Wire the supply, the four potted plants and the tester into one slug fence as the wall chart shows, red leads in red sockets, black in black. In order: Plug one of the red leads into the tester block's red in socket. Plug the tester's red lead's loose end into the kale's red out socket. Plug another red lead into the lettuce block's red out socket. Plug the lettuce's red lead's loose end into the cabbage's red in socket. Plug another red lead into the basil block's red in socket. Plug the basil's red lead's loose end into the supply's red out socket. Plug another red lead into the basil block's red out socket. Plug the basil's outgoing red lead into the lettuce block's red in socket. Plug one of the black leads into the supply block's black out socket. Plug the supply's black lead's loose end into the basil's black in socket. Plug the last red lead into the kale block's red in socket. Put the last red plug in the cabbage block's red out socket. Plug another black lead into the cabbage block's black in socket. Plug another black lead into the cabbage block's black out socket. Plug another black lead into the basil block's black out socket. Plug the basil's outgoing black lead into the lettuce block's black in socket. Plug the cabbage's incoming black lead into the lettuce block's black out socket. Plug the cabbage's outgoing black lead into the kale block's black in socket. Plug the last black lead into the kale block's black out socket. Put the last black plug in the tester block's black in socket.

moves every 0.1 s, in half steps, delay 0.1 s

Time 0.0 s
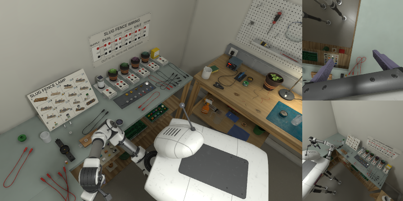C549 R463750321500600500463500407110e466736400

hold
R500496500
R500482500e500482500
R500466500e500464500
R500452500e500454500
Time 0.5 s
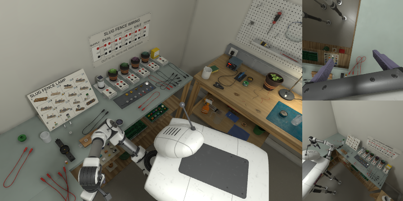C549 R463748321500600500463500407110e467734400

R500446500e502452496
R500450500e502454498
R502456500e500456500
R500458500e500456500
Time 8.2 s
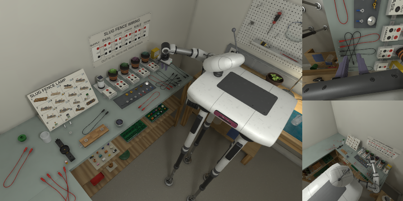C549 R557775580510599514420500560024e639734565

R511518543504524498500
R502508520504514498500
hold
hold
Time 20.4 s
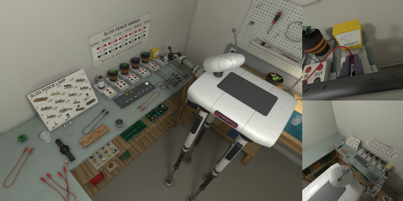C549 R557815670441556559570500571010e647785565

hold
hold
R498512502
R498504502
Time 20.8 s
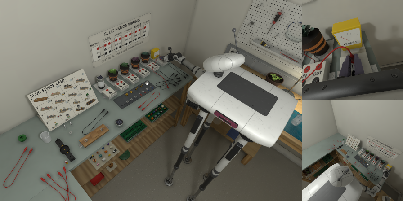C549 R557816670441555559570500571010e647786565

R498500502
R498498502
hold
hold
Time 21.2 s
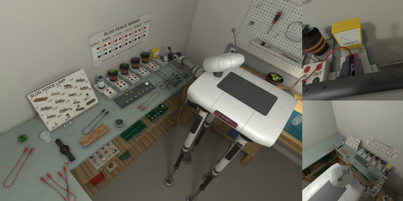C549 R557816670442557558570500571010e647785565

R498498500500500500514
hold
hold
hold
hold
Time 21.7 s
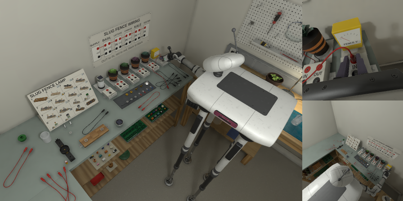C549 R557816670442558558570500571024e646785566

hold
R506496497
R511490491
R524476479
R536464464498502498500
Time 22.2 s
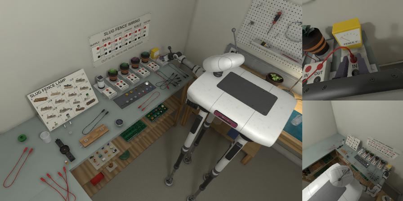C549 R558815669442557558570500571024e648784565

R546452457491504491500
R547446455482508482500
R545442455475510477500
R541440455471512475500
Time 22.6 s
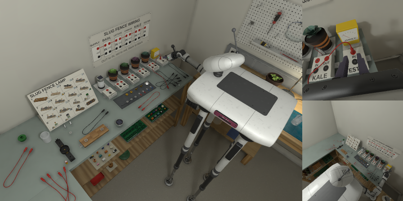C549 R566805661448564556573500569024e656776561

R537446450471512475500
R527456437471512475500
R518472424469512475500
R509486417467512475500
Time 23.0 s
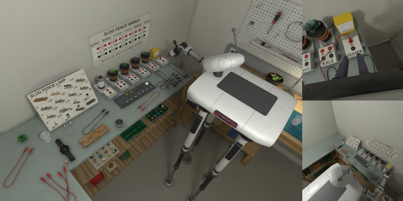C549 R574794650465582545579500562024e658759561

R503498413467512477500
R496504412467512477500
R494508412467512477500
R494510412467512477500
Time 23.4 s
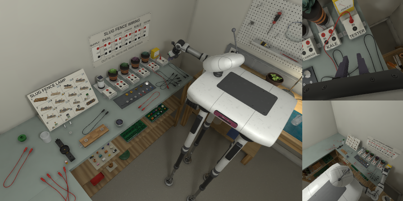C549 R575793632482594528584500554024e655749561

R496512412466512480500
R496510410466512482500
R494510410466512482500
R494510410464512482500
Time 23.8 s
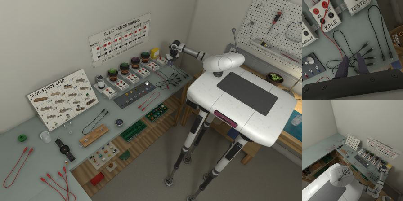C549 R574795614497600506589500546024e651743562

R496512412464512484500
R496514412464512484500
R494520412464514484500
R495530416462514486500
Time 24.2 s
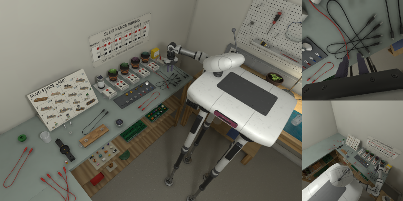C549 R573797596508598481592500538024e647742564

R496544426462512488500e485524514
R498558440462512488500e481518514
R497556458471510491500e481520514
R499542474481506494500
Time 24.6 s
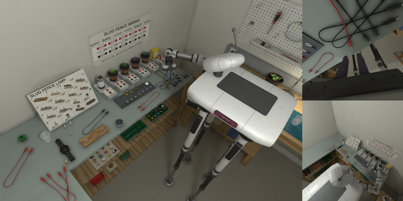C549 R572806580514588455596500529024e644746567

R500526486
R499510494
R500502498500500500500
hold
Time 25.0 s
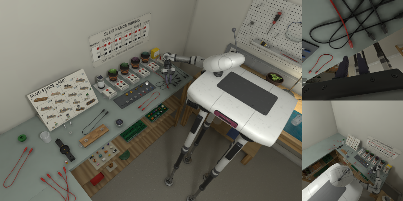C549 R571812576515584448596500527024e643750568

hold
R498524500
R498550502
R498560502
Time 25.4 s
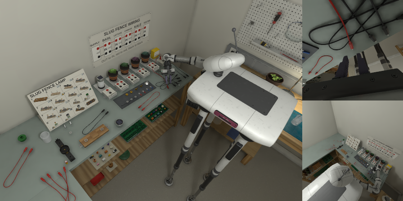C549 R571816576515584447596500527024e643750568

R500554500500502500500
R500540500
R500526500
R500512500
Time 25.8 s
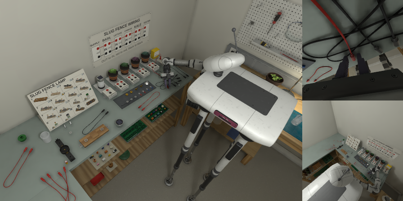C549 R571826577514584447597500526024e642756569

R500508500500500500476
hold
hold
hold
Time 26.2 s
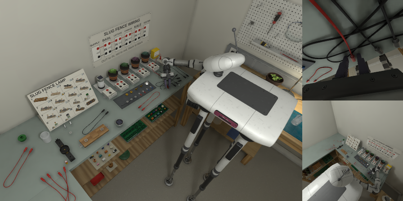C549 R571826577514583447597500526024e642757569

hold
hold
R500506500502500502500
R500496500504498502500
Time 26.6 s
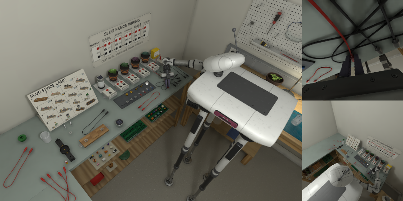C549 R571826577515583447597500526010e642757570

R500480500508498503500
R500452500517494506500
R500428500527492509500
R496416504531490511500
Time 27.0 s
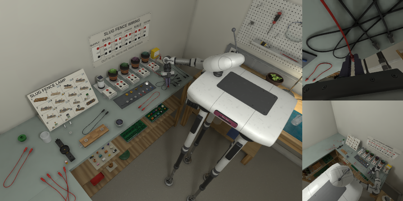C549 R571819577513589455596500529010e644753568

R492418515531488511500
R484428534532488513500
R475440551532488513500
R469456564532488515500
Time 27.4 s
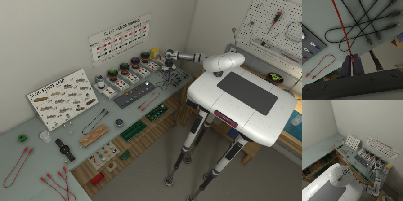C549 R569803582508597479593500537010e648740563

R465470570532488515500
R464480574532490515500
R464480576532490517500
R464482576532488519500
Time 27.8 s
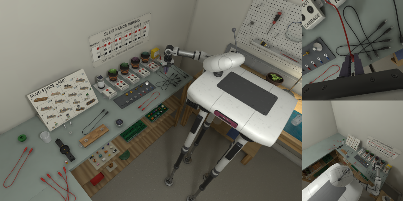C549 R562796597499600501590500545010e646736562

R464484576532488519500
R464484576532488519500
R464484576530488519500
R464484576530490521500
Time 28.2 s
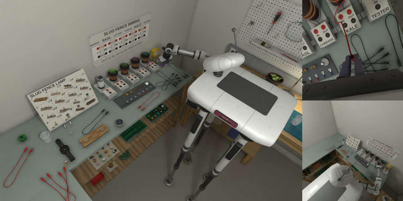C549 R555793613486596523585500552010e646738563

R464484574530490521500
R464482574528488521500
R464484576529488523500
R464486576529488523500
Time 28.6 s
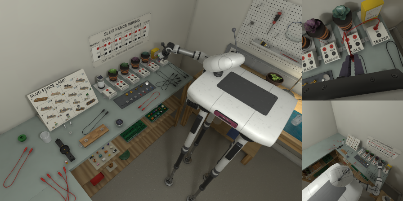C549 R547789629470586541580500559010e646742565

R466488576529490523500
R466500574527490523500
R467518570527488525500
R476548553527488525500
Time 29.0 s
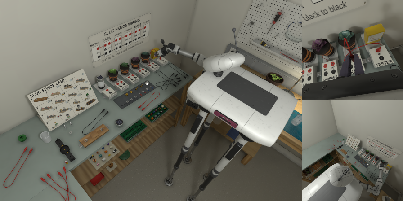C549 R540788644454571553575500566010e645750567

R487570532525490523500
R493580511516492518500
R498578500509496511500
R500562498
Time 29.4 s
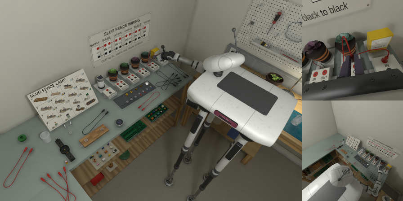C549 R538801650441555559571500571010e648767567

R500540498
R500518500
hold
R500502500
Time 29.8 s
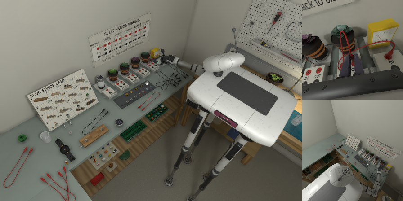C549 R538809650440554560571500571010e648774566

hold
R500502500
R498506500
R496512500
R496514498
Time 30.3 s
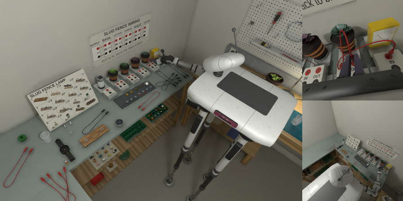C549 R538810650440554560571500571010e648775566

R498512498
R500510500
R500510500
R500512500
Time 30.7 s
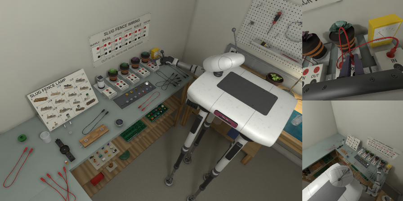C549 R537812650440554560571500571010e648777566

R500512500
R498514502
R498514502
hold
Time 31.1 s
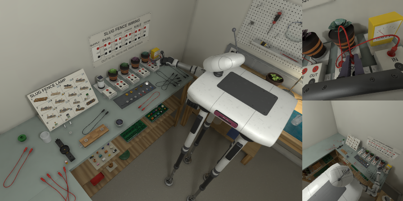C549 R537814650440554560571500571010e648778566

hold
R498516502
R498526502
R498532502
R498534502
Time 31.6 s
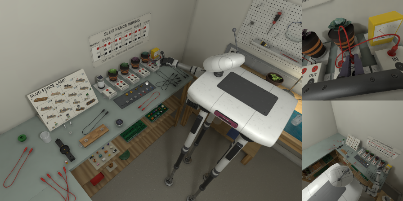C549 R537814650440552560571500571010e648779566

R498536502
R498534502
R498524502
R498516502
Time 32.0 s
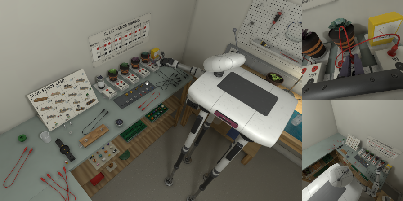C549 R537814650439551561571500571010e648781565

R498512502
R498510502
hold
hold
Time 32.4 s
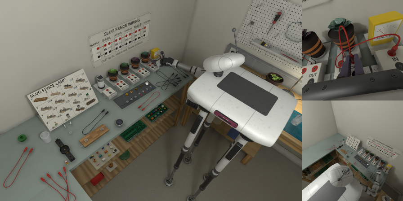C549 R537814650440553560571500571010e648779566

R498506502496500496500
R496502504493500493500
hold
R498504502
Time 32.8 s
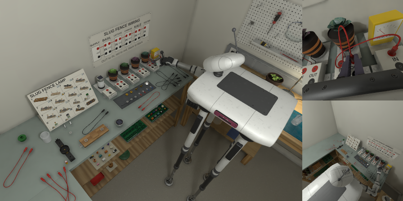C549 R537814650441556558571500571010e647777567

R498514502500500500500e500500500
R498524502
R498530502
R498532502
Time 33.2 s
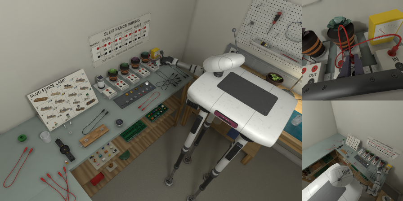C549 R537814650441556558570500571010e647776567

R498526502
R498522502
R498514502
R498504502
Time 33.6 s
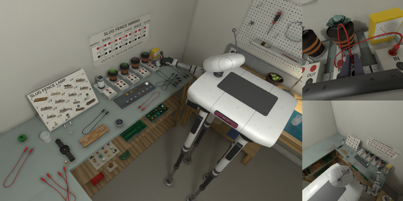C549 R537816650441556559570500571010e647777567

R498500502
R498498502
hold
hold
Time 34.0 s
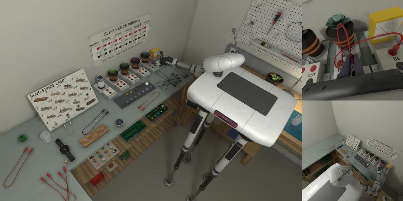C549 R537816650442558558571500571010e646776567

R500498502500500502514
hold
hold
R500498500502500500500
hold
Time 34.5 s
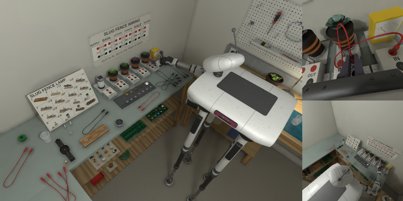C549 R537816650442557557571501571010e646776567

R500500500
R504496498
R511490491
R526476477
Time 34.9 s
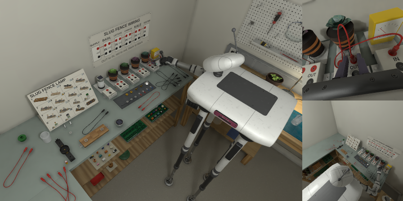C549 R537815650442557558570500571024e647776567

R538462462498502498500
R547448453493510493500
R549442452487518487500e533434484
R547438451480522484500e519416488
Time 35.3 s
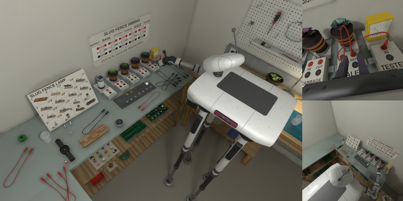C549 R544808643445559559573500569024e654771563

R543436449478526482500
R530444440476526482500
R510458426476526482500
R491476415474526485500
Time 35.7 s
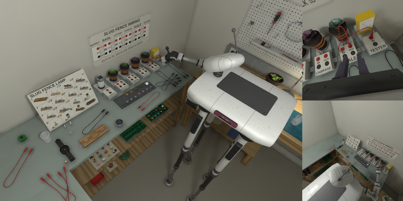C549 R553795632462573557584500555024e657755561

R476490410474526487500
R468500411474526487500
R466504413472526487500
R464506411473526489500
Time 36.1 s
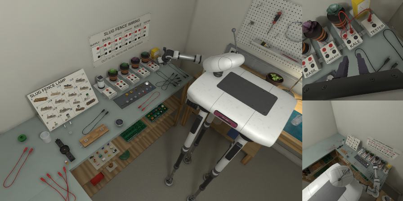C549 R549792614480585548592500538024e648744564

R464506411473526491500
R466506411473526493500
R466506413471526493500
R466506413471526495500
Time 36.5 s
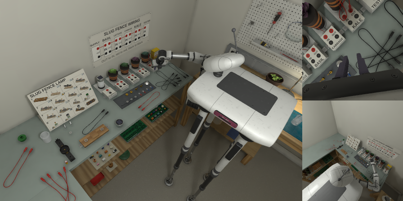C549 R541793596493594534598500520024e635739568

R466506413472526497500
R466508413472526497500
R466508413472526499500
R466506413472526501500
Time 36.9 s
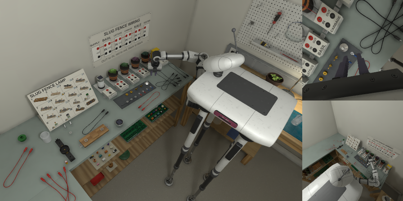C549 R534794577500599514600500501024e624738571

R466506411472526503500
R466506411472526503500
R468506413470526505500
R468506413471526507500
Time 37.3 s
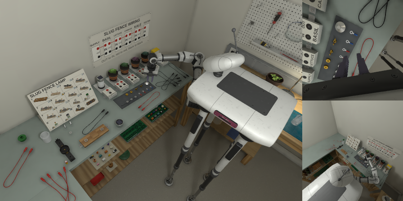C549 R527796559499600495598500481024e617740573

R468506413473526507500
R468508411475524509500
R466510411475524511500e487534509
R468516413473526513500
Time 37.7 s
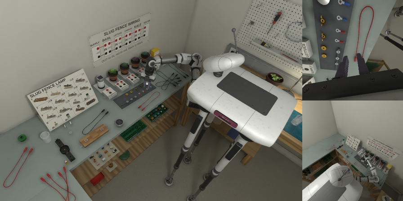C549 R520797540491597477593500463024e613744574

R469526415473526513500
R472540425475526513500
R477556438477526515500
R485558457481520514500
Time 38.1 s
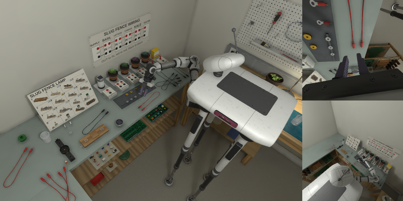C549 R513802523477590463584500446024e611752576

R491544475487512509500
R495526487494506505500
hold
hold
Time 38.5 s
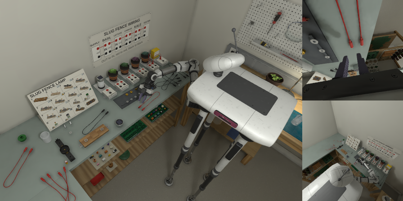C549 R510812516466584457578500438024e613759577

hold
hold
R500526498
R498550498500498500500e496528502
R498560498
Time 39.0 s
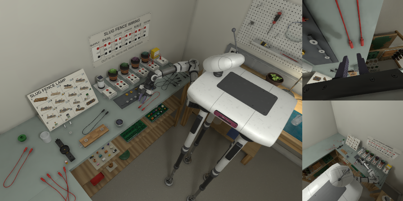C549 R510814516466584458578500438024e613760577

R498554498
R498540498
R498526500
R500514502
